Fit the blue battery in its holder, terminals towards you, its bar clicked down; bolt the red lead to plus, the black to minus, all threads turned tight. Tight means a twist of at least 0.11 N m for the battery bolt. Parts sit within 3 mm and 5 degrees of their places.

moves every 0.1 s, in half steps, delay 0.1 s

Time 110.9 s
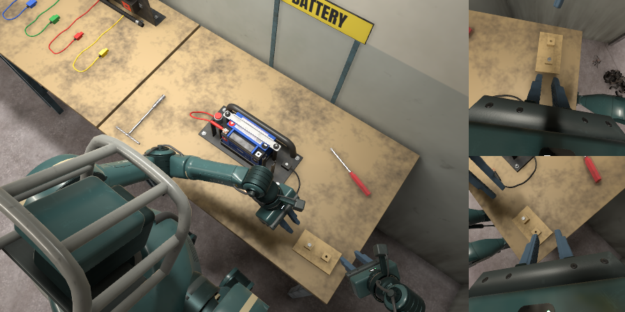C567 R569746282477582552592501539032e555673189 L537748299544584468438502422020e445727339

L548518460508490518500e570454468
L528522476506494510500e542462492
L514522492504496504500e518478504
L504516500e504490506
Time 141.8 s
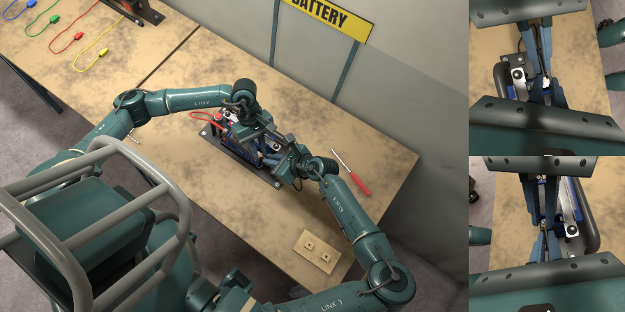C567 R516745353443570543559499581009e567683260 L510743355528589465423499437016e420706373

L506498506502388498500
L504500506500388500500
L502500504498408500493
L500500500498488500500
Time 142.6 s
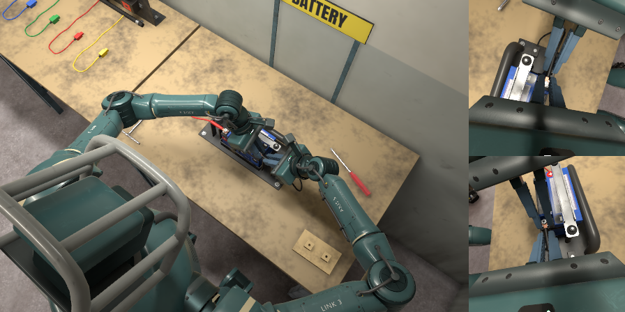C567 R516745353443570543559499580009e566683260 L510743355533589469432500427010e418706373

L496500498500606500510
L500500500500530500506
L504500502500440500500
L502502506502396500500
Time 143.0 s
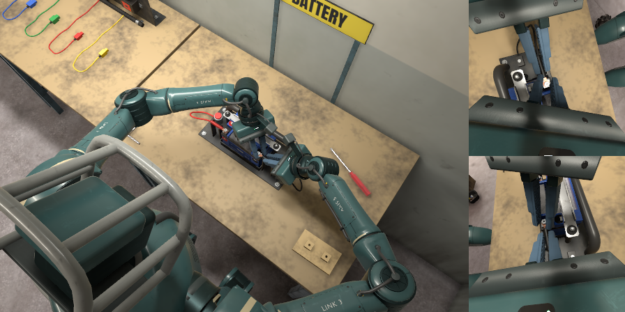C567 R516745353443570543559499580009e566683260 L510743355525589463418499443016e422704373

L504500506502388498500e444528500
L504500504500388498500e468548482
L502500506500392500493
L502500504500454500500
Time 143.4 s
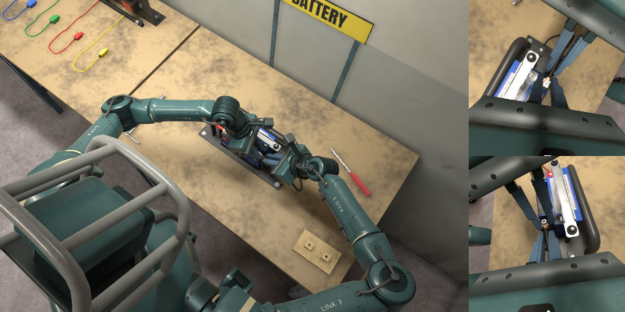C567 R516745353443570543559499580009e566683260 L510743356545589493485500401010e414712371

L502500498498542500500
L500500496498594500500e514480508
L498500496498610500497
L496500496500614500500
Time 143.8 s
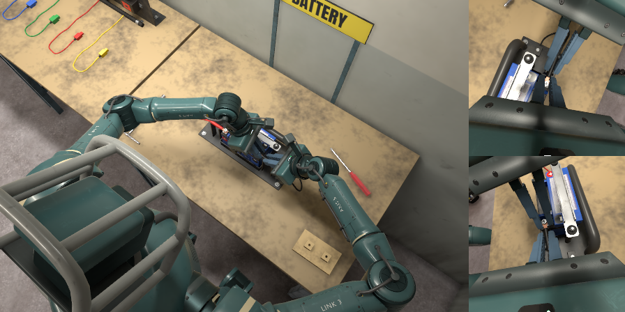C567 R516745353443570543559499580009e566683260 L510743355535589472439499421010e417709372

L496500496500616500500
L498498498500564498506
L502500502500472498500
L504500504502408500500e442528504
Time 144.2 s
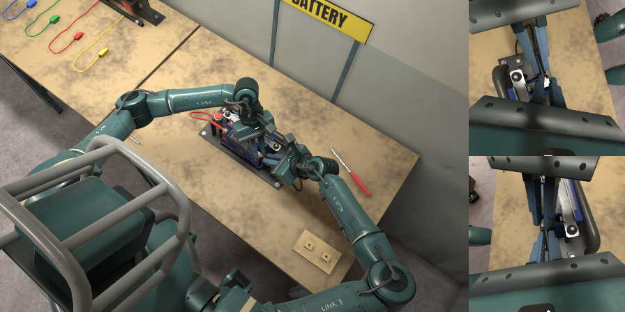C567 R516745353443570543559499581009e566683260 L510743355523589461414500450016e423705372

L504500506500390500500
L506500506500390498500
L504500506500388500500
L500500504500422500493
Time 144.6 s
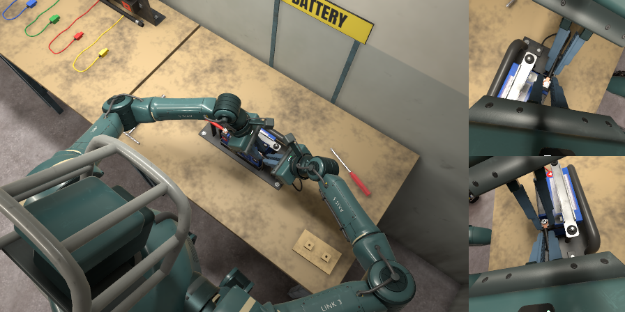C567 R516745353443570543559499580009e566683260 L511743356544589490478500402016e414711372

L500500500500508500500
L498502496498578500500e508486506
L498502496498606500500
L496502496500612500500
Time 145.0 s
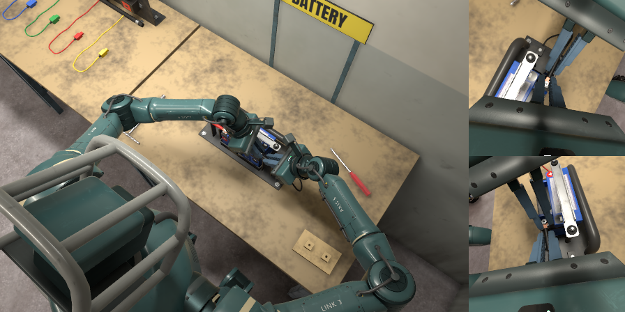C567 R516745353443570543559499580009e566683260 L510743355538589475445500416010e416708372

L496502496500614500497
L496500498500594500510
L500502500500512500506
L504502504502428500500e454524504
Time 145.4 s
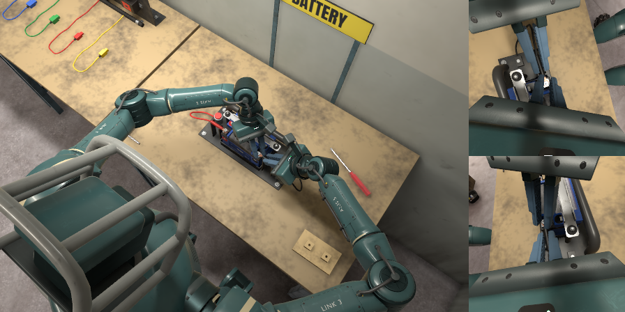C567 R516745353443570543559499580009e566683260 L510743354520589459410499456019e425704372

L504500508502392500500
L504498504502388498500
L504498504500388498500
L502500506498398498493e488524488
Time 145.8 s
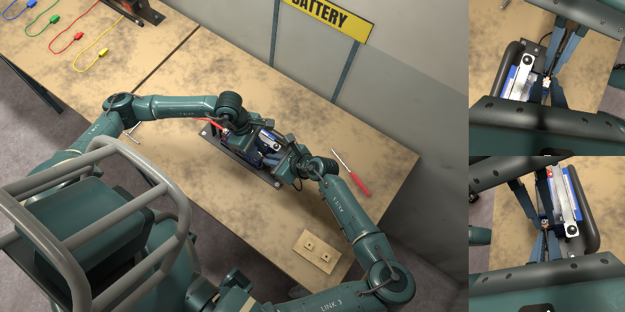C567 R516745353443570543559499580009e566683260 L510743355543589487470501405016e414709372

L502502502498472500500
L500502498500556502500
L500502496500600502500
L498502496498610500497
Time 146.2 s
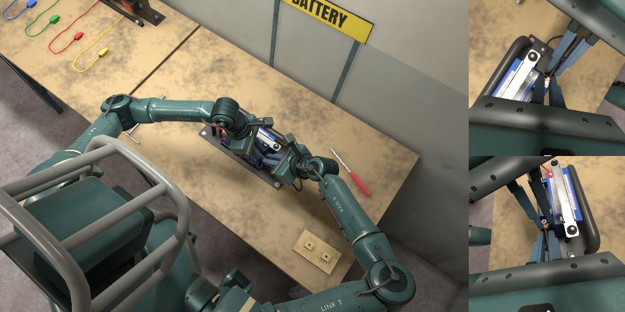C567 R516745353443570543559499580009e566683260 L510743355539589478452500412010e415708373

L496502496498614500500
L496500496500612500506
L498500498500548498500
L504500502500456498500e470518502
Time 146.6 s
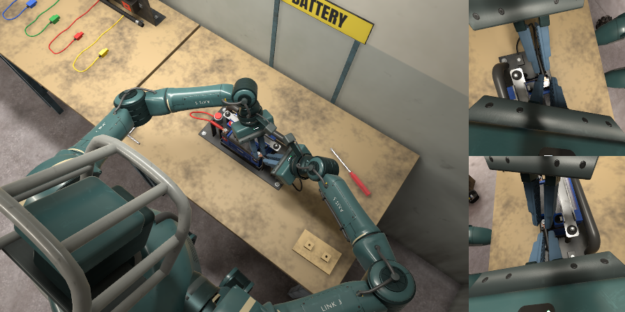C567 R516745353443570543559499580009e566683260 L510743354518589458408500460016e425703372

L502502506502402500500
L504500506502388500500
L504498504500416498500
L502498502498460498500
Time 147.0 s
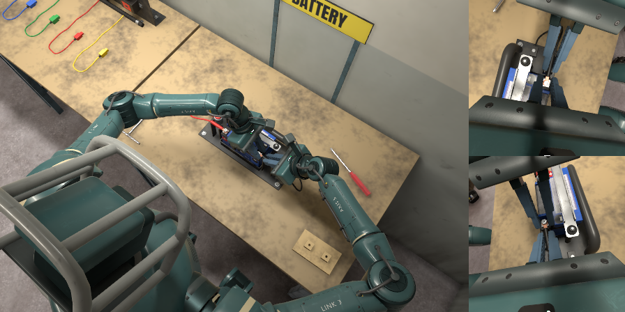C567 R516745353443570543559499580009e566683260 L510743355541589480455500411016e414708373

hold
hold
L500502500500494500500e502510494
L502502502500456502500e498524486
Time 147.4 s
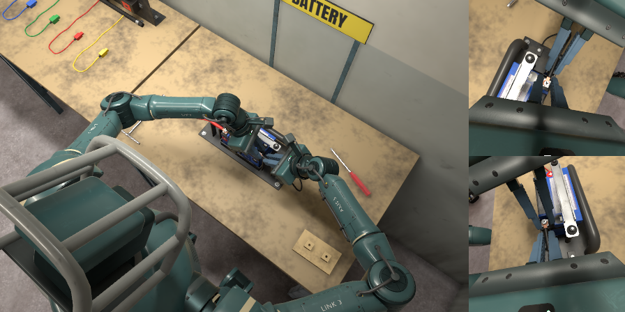C567 R516745353443570543559499581009e566683260 L510743355542589482461500408016e414709373

L502502504500424500493
L500500502500474500500
L498500496500554500500
L498500496500600500500
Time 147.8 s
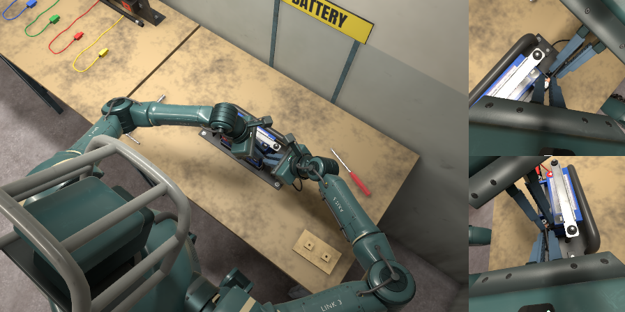C567 R516745353443570543559499581009e566683260 L511743355543589487471500404010e414710372

L496500496500612500497
L496500496500614500500e556476498
L494500498500612500506
L498498500500548500500
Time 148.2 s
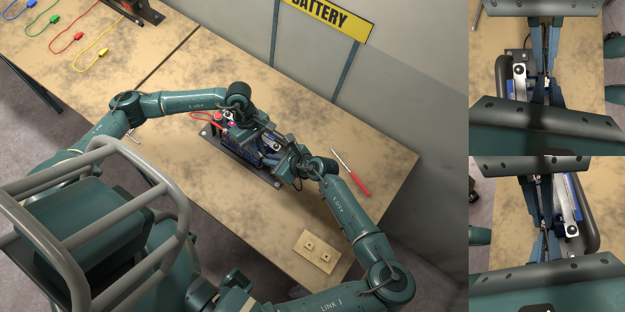C567 R516745353443570543559499580009e566683260 L510743355519589459410500457015e425705372

L504498502500456500500
L502502504502400500500
L502500506502388498500e440528502
L504500506500388498500
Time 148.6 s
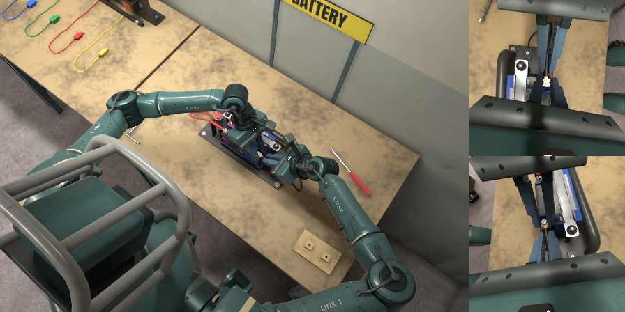C567 R516745353443570543559499580009e566683260 L510743355537589475444500417016e416708373

L504500506500390500500
L502500502500438500493
L502500498498526500500
L498502496498588500500
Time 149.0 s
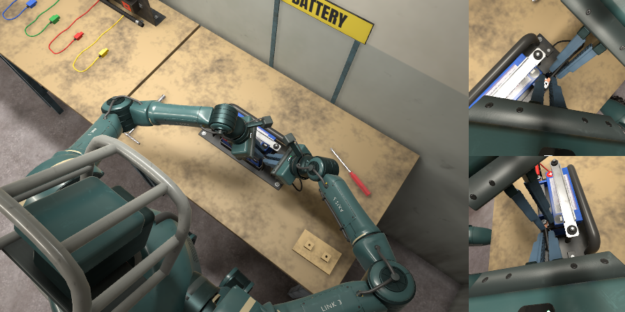C567 R516745353443570543559499580009e566683260 L511743356544589490477500403010e414710372

L496502496498608500497
L496502496500612500500e548480498
L494502498500614500500
L496500498500580500506
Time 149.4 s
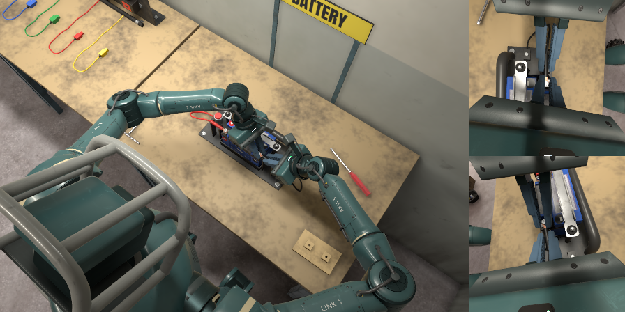C567 R516745353443570543559499580009e566683260 L510743354523589460413499450010e423705372

L500502502502492500500
L504500504502418500500
L504500506500392498500
L506500504500388498500e454534494
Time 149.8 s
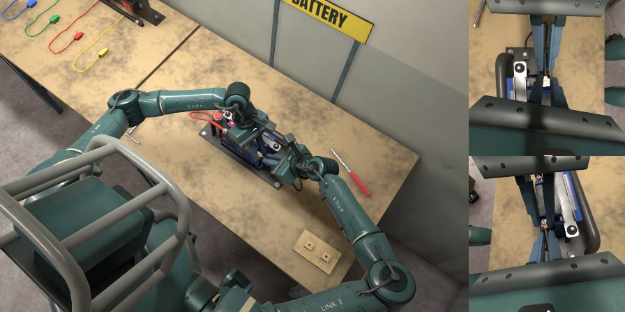C567 R516745353443570543559499580009e566683260 L510743355535589472437500422016e417706373

L504500504500388500500
L502498506500410500493
L500500502500488500500
L498502496498568500500e506490504
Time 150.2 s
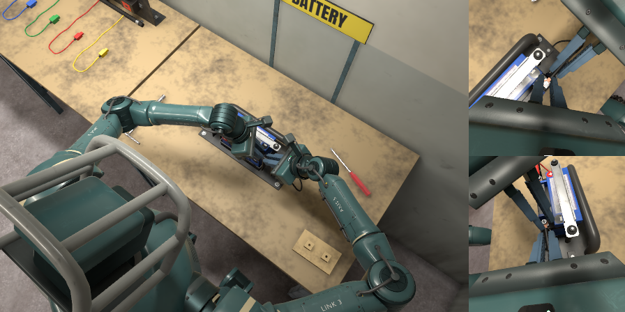C567 R516745353443570543559499580009e566683260 L511743356545589493484500401010e413710372

L498502496498604502500
L496502496500610500500
L496502496500612500497
L494502498500606500506
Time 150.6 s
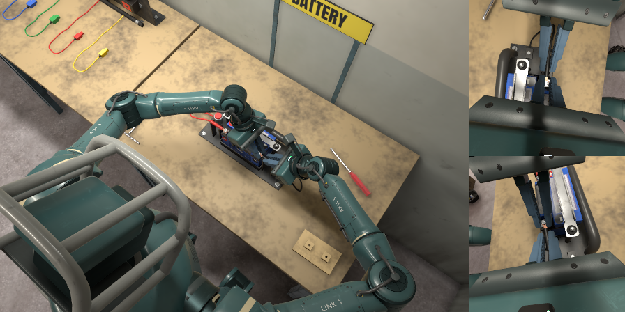C567 R516745353443570543559499580009e566683260 L510743355526589462418499443010e421705373

L498502500500530500500
L504502502502440498500e460520504
L504500506502396498500
L504498506502388500500
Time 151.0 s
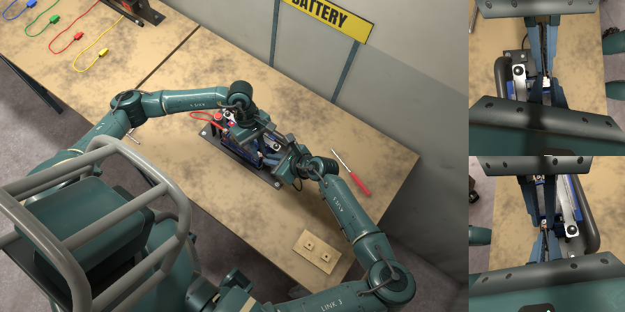C567 R516745353443570543559499580009e566683260 L510743355533589469431500428016e418707373

L506498506500388500500
L504500506500390498493e486526488
L500502502500454498500
L500500496498542500500
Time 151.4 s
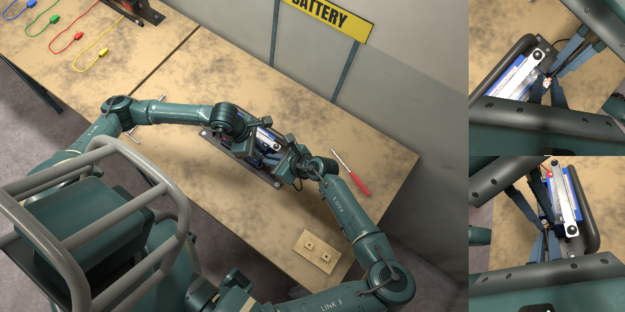C567 R516745353443570543559499580009e566683260 L511743355545589495488500401016e413711372

L498500498498594502500
L498500496498608500500
L498500494500612500500
L496500496500614500500
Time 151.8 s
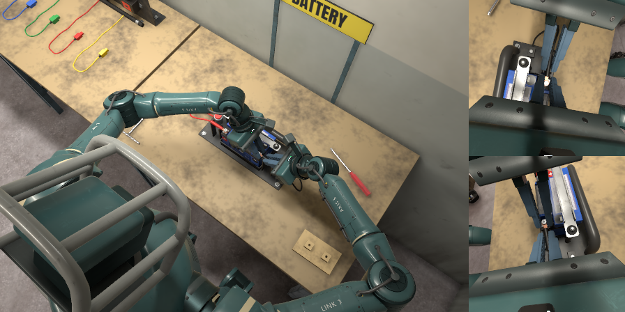C567 R516745353443570543559499580009e566683260 L510743355529589465423499436011e420705373

L498500498500564498505
L502500500500474498500e482514500
L506500504502410500500
L504502506502390500500
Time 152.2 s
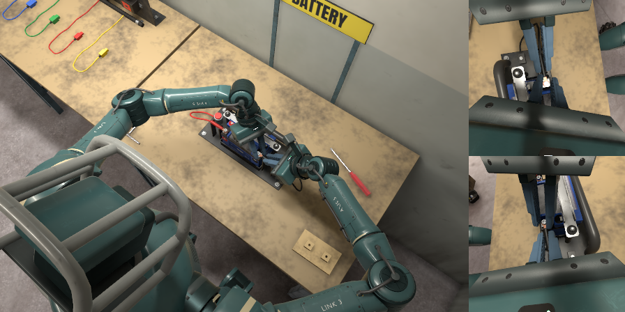C567 R516745353443570543559499581009e566683260 L510743355529589466425499434016e419706373

L504500504502388498500e456538490
L502500506500388498500e478548478
L502500506498422500493
L502500500498506500500
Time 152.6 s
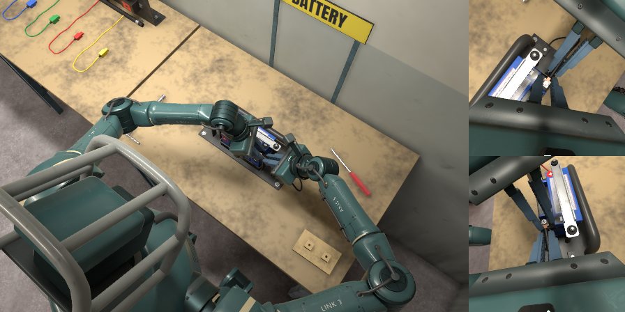C567 R516745353443570543559499580009e566683260 L511743356545589495489500401012e414713370

L498502496500578500500
L498502496500606500500
L496502496500612500497
L496502496500616500500e564474496
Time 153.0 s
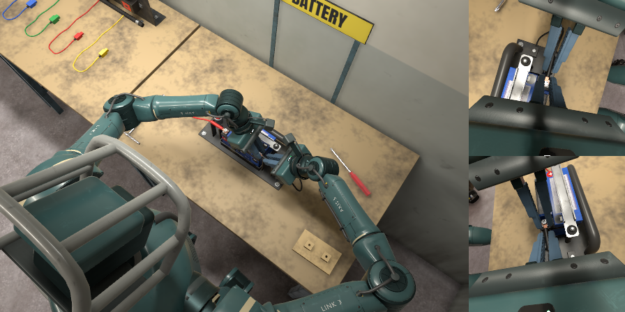C567 R516745353443570543559499580009e566683260 L510743355532589468429500430010e418707372

L496500498500594500505
L500500500500512500500
L504502502502430500500
L502502506502392500500
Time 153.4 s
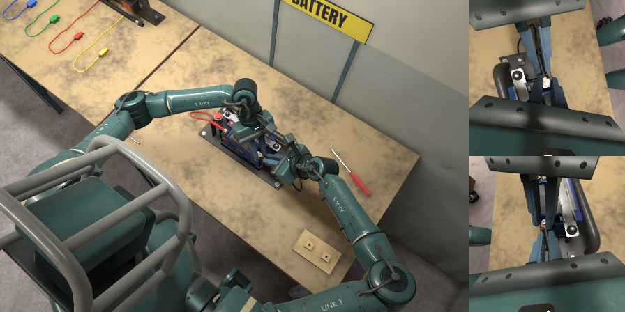C567 R516745353443570543559499581009e566683260 L510743355527589464420500440015e421707372

L504500506500388500500e448528498
L504500504500390500500
L502500506500398498493
L502500502500472498500
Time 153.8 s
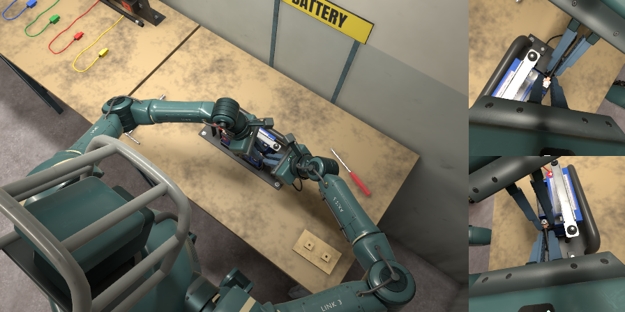C567 R516745353443570543559499580009e566683260 L511743356545589494487500401011e414712371

L500502498498556502500
L498502496498600502500
L496502496498608500497e536480502
L496502496500612500500
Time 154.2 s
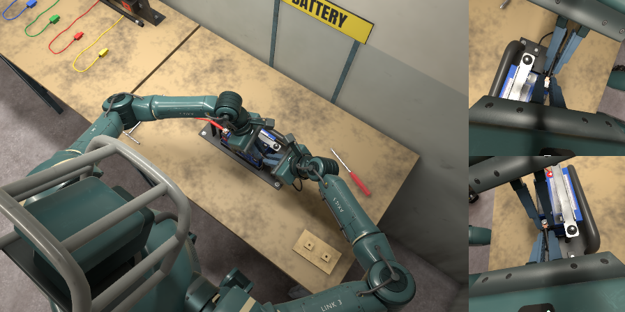C567 R516745353443570543559499580009e566683260 L510743355534589470435499424010e417708372

L496500496500612500505
L498500498500548500500
L504500502502456498500
L502502506502400498500
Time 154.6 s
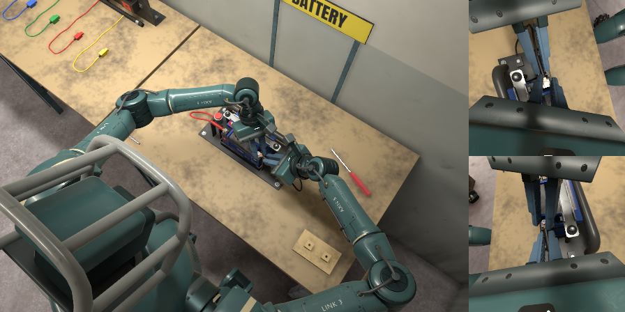C567 R516745353443570543559499581009e566683260 L510743355524589462415500447015e422705372

L504500506500388500500e442528502
L504498502500418500500
L502498500500462498500
L502500502500490500500
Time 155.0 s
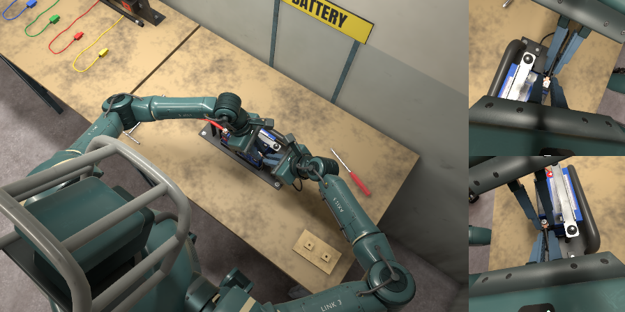C567 R516745353443570543559499580009e566684260 L510743355542589481458500409015e414709372

hold
L500500500500500500500
L500500502500472500500
L500502504500428500500
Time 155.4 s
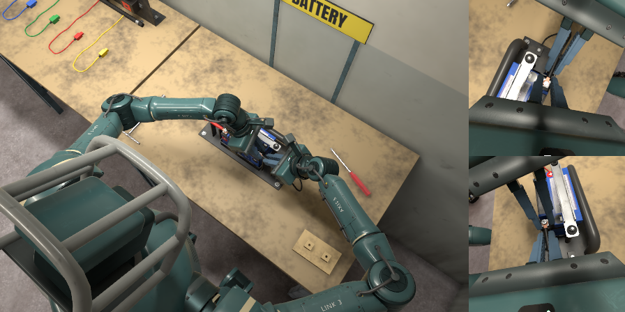C567 R516745353443570543559499581009e566684260 L511743356543589485466500406015e414710372

L500502504500448500493
L500500498500526500500
L500500496500588502500
L498500496498608500500
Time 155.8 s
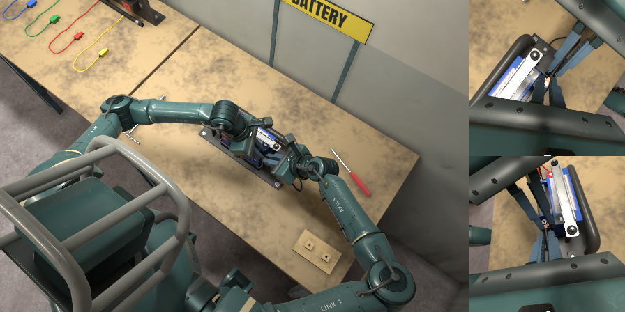C567 R516745353443570543559499580009e567684260 L510743355541589482459500409010e414708373

L496500496498612500500e548480498
L496500496500614498497
L496498498500582498506
L502500500500494498500
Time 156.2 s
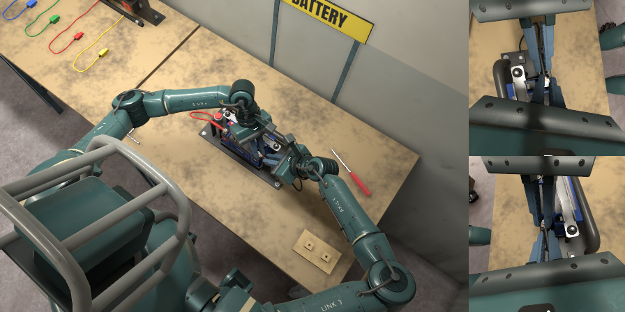C567 R516745353443570543559499580009e566683260 L510743355518589458408500460013e425704372

L504500504502418500500
L504500506502390500500
L504498504500402498500
L502500502498444498500
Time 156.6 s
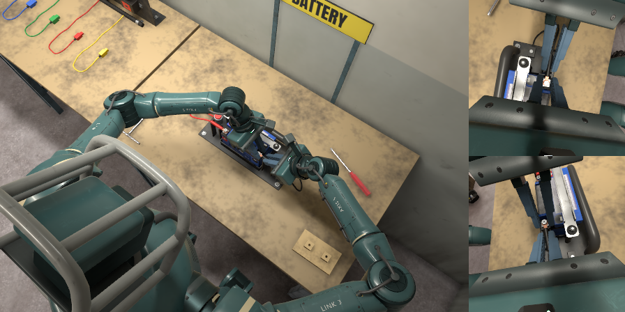C567 R516745353443570543559499580009e566683260 L510743355540589478451500413016e415707373

L500500502498482500500
hold
L502500500500500500500
hold
R500502500500500500510
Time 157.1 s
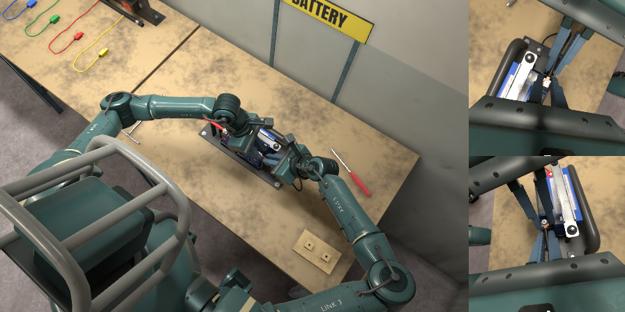C567 R516745353443570543559499580009e566683260 L510743355541589481459500409016e414708373

R500502500500500500508 L500496500
L500492500
R500498500 L500484500
R502494498 L498478500502502500500
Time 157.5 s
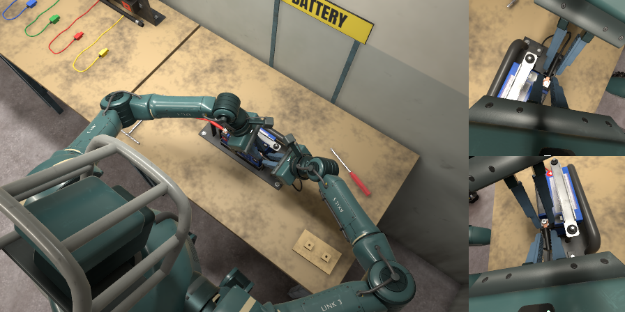C567 R516745353443570543559499580017e566684260 L510741355542589481459500409016e414707374

R504488496 L494468502504506496500
R506482496 L484462508510512492518
R510474494498504500500 L464464518518522488500
R512464494496510498519 L442472528524530486500
